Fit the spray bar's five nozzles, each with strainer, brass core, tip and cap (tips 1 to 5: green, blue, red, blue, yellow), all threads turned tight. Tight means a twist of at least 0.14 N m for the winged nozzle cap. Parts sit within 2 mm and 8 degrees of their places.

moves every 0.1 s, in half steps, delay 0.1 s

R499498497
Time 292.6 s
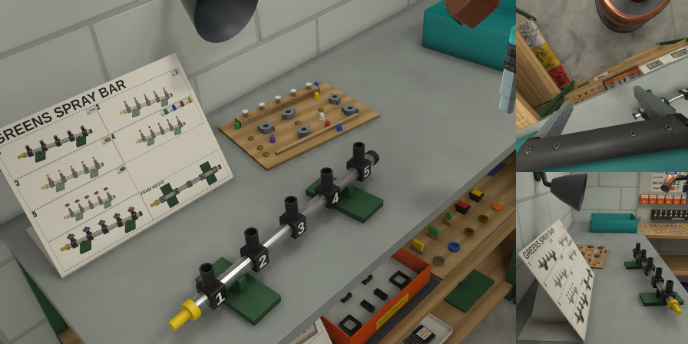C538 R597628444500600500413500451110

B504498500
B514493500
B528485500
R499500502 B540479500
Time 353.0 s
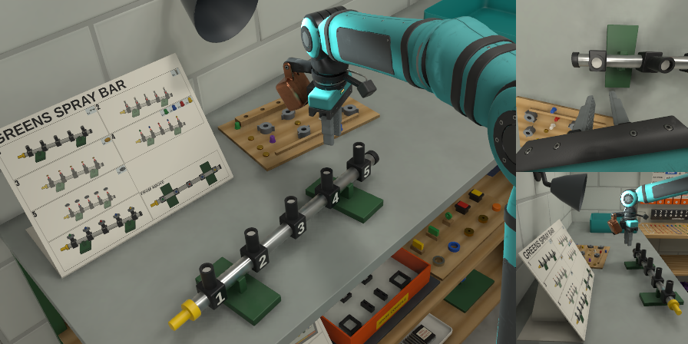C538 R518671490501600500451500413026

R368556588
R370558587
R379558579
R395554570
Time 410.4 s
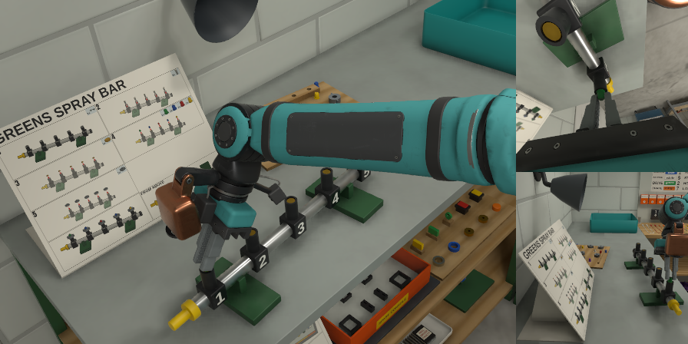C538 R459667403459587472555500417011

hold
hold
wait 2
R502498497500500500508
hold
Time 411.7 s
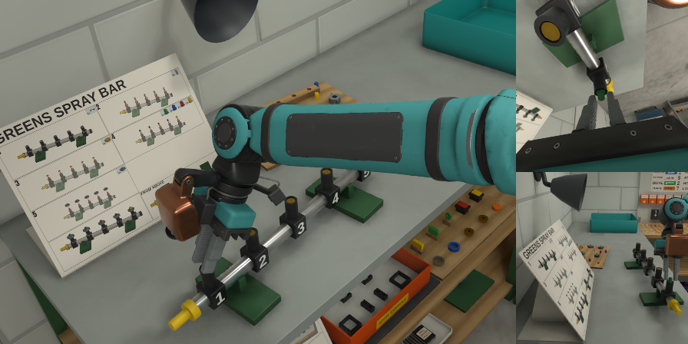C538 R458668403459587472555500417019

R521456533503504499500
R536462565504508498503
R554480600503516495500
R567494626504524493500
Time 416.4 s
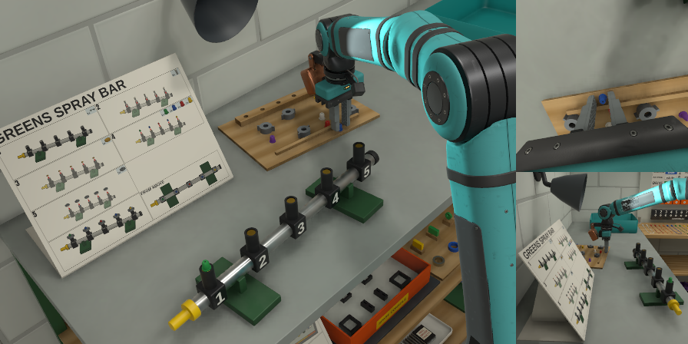C538 R529693532501600500418500443022

R499498497500500500487
hold
hold
hold
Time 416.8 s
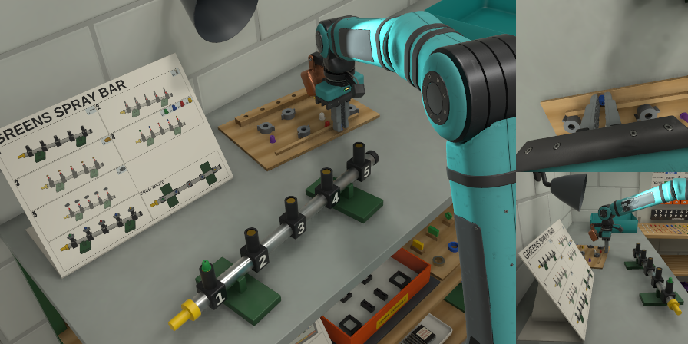C538 R529693532501600500418500443011

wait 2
R498478499
R498456496
R493432483
R485420465
R469422432
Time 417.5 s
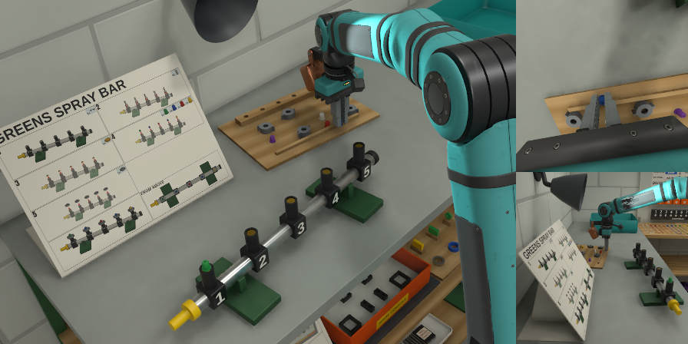C538 R529688531501600500418500443011

R455428400
R443440372
R436448358
R433456351
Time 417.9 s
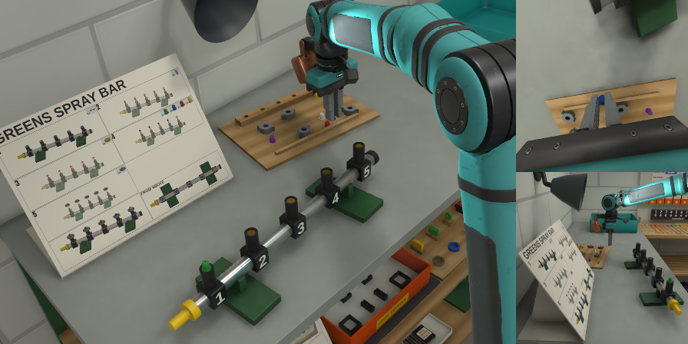C538 R523677518501600500418500443011

R431462350
R430468349
R428472348
R429474346
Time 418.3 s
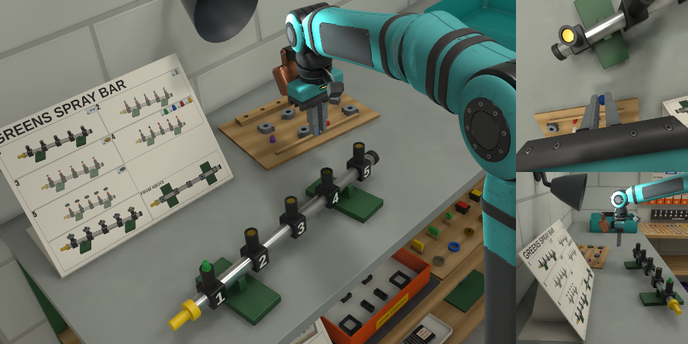C538 R512671495501600500418501443011

R429476346500500503500
R431476347
R431478347
R431480347
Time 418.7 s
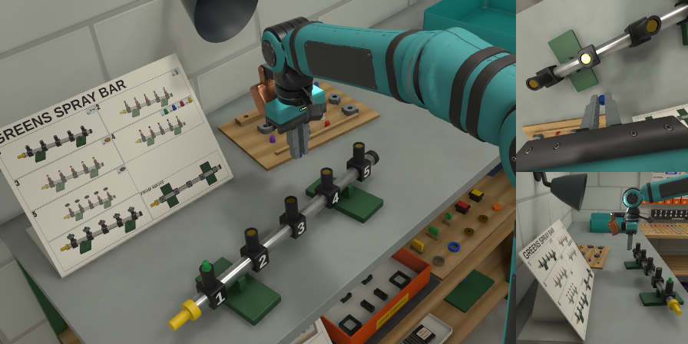C538 R501667471500600501418501443011

R429482346
R429484346
R430486349
R437492359
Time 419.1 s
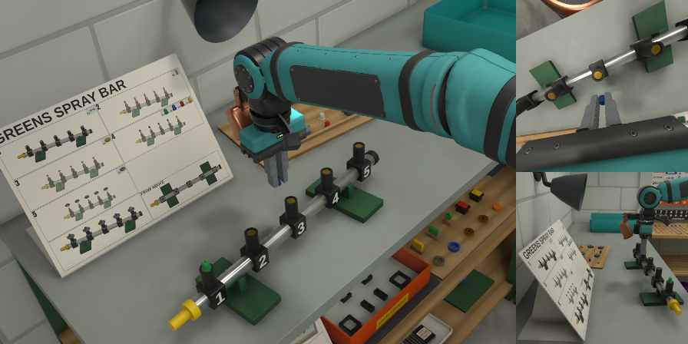C538 R490664447500600501418501443011

R445498376
R458510407
R470518438
R484516467
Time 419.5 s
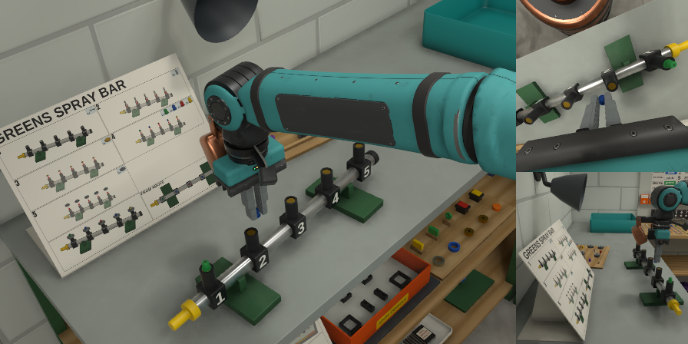C538 R481664426500600501418501443011

hold
hold
hold
hold
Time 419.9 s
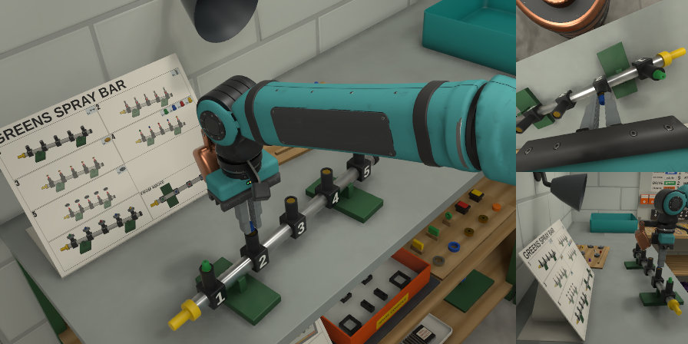C538 R478666422500600500418500443011

R501498498
hold
R503498500
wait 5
R503500500
R504502498
R504506498
R501506498
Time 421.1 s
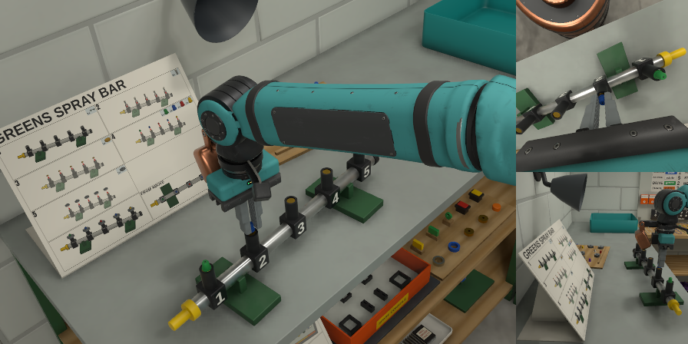C538 R479667422500600500418500443011

R501506498
R501506498
hold
hold
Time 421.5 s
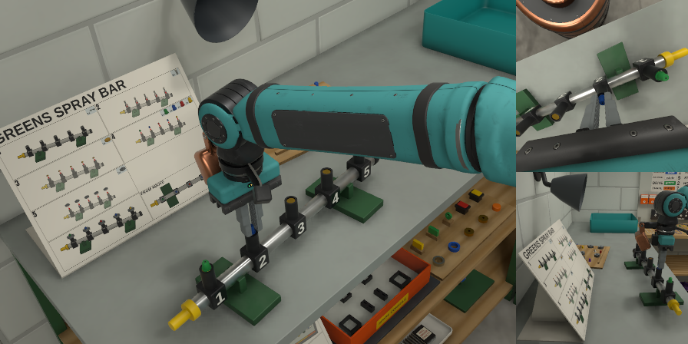C538 R479668422500600500418500443011

hold
hold
hold
R501500498500500500508
hold
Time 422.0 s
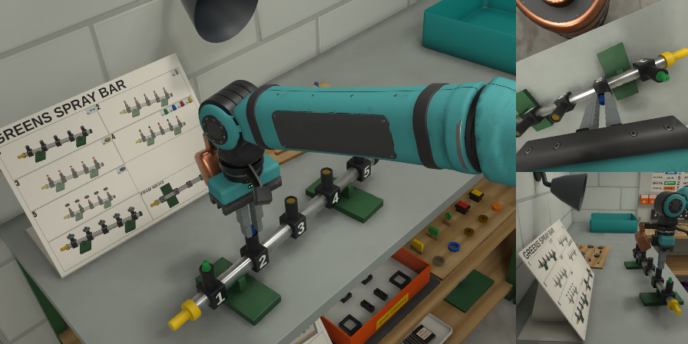C538 R479668422500600500418500443012

hold
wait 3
R503476500
R502456504
R510444521
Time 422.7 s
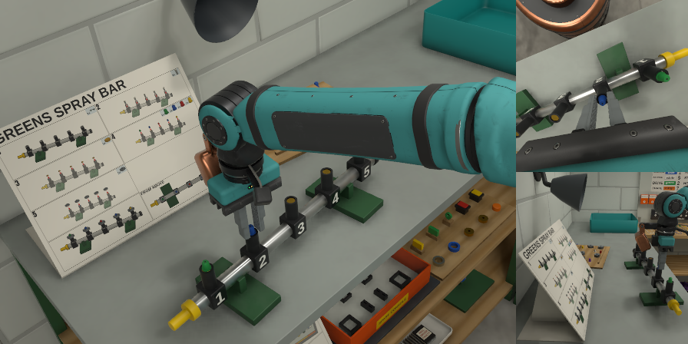C538 R479668422500600500418500443019

R520446545500500500504
R532464583
R545480614500502500500
R552500639
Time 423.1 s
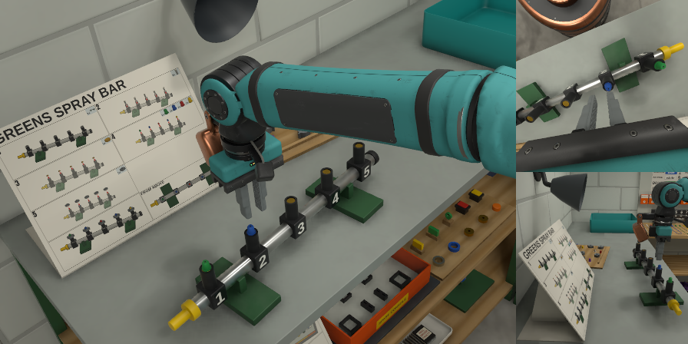C538 R481660428500600500418500443019

R557512649
R560524656501502498500
R562530657
R562536658501502498500
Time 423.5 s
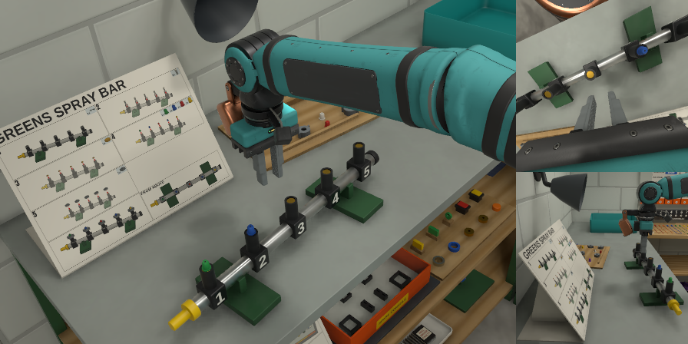C538 R489661451499600500417499444023

R560538657
R561540657503504499500
R560542655
R560542655
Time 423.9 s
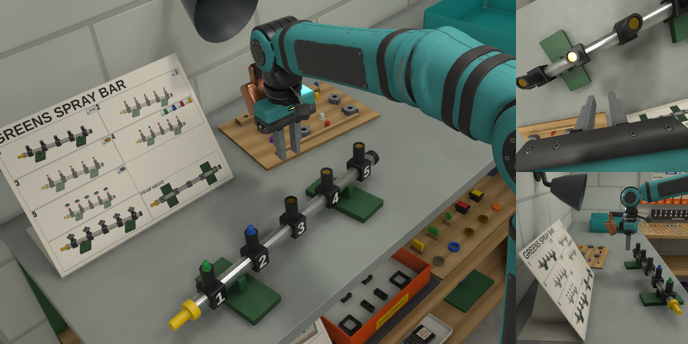C538 R498667476500600499417500445023

R560544656500502500500
R561546656500502500500
R559546655
R558548654501502498500
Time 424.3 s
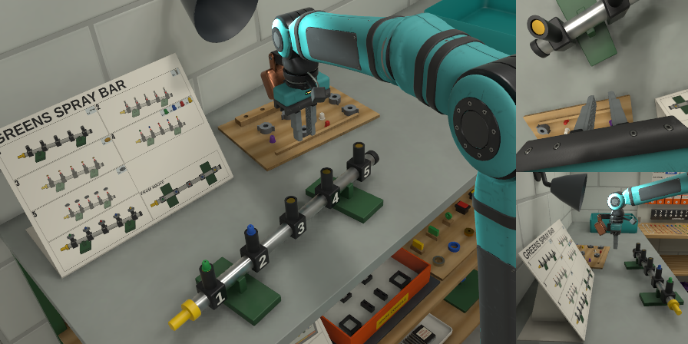C538 R507674501500600499416499446023

R558548651
R553546640503502499500
R548544623
R535538591
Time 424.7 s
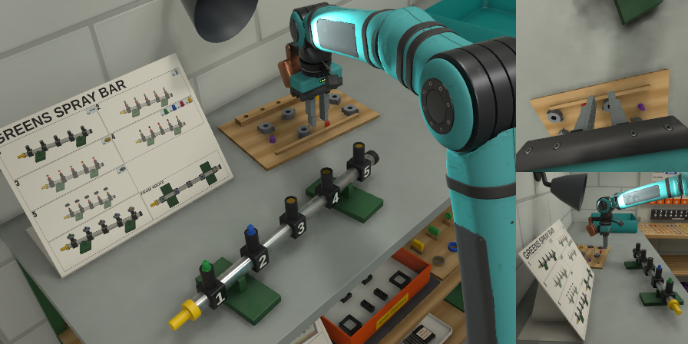C538 R517682525500600499415499447023

R525534563
R514522535
hold
hold
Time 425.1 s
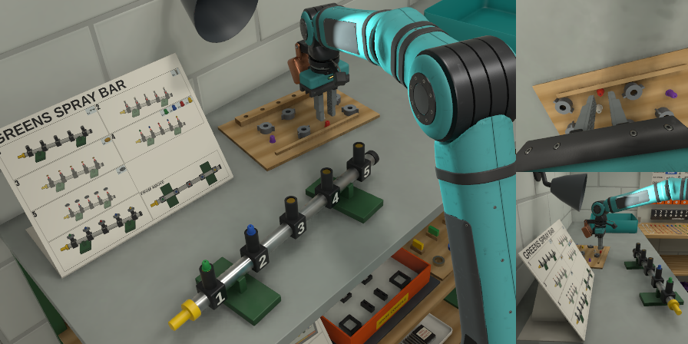C538 R521688537500600500415500447023

hold
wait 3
R497496498
hold
R497496498
